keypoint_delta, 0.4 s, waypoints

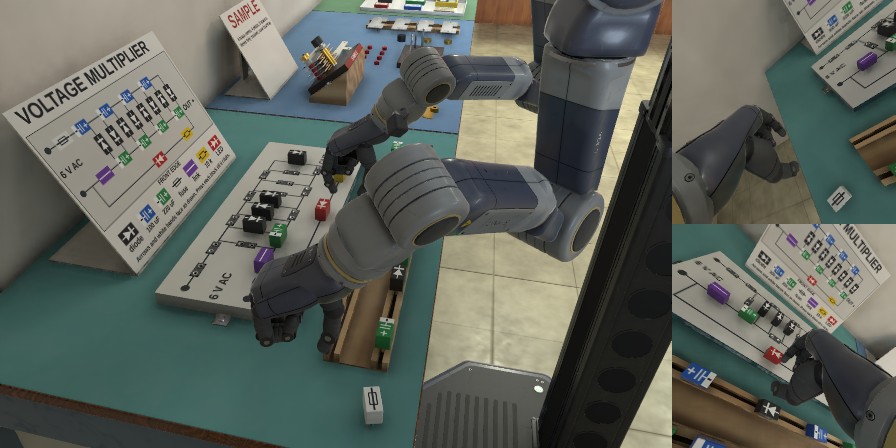R 21 502 837, -2 100 1, -97 -2 24, 20, tips 15 23 124, 15 72 125, 6 43 71, -10 40 61, -22 40 55. L -42 448 432, -1 100 1, 97 1 -23, 29, tips 15 -16 125, 15 -77 125, 7 -44 74, -10 -40 66, -21 -39 59. Base. Camera 583, 0 57 82, 100 0 0

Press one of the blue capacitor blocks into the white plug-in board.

R603512496509500498500502500t500499500i500500500m500501503r500500505l501499504 L500500500505500499496500501t500501500i500499500m500500500r500500499l500500499 B500500500
